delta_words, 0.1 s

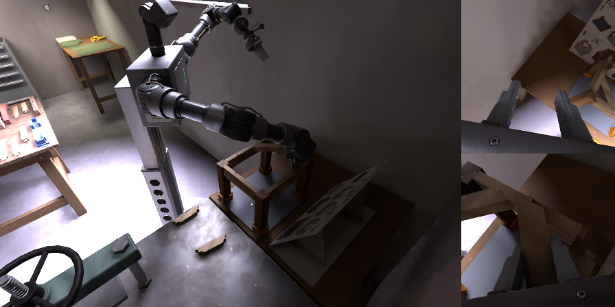R 272 706 838, 5 74 67, 100 0 -8, 32. L 176 396 1338, 62 73 -29, -43 0 -90, 45. Base. Camera 1801, -3 63 78, 100 4 0

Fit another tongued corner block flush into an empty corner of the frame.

R left 1 down 5 near 1 tipright 1 close 31 L near 1 B500500500
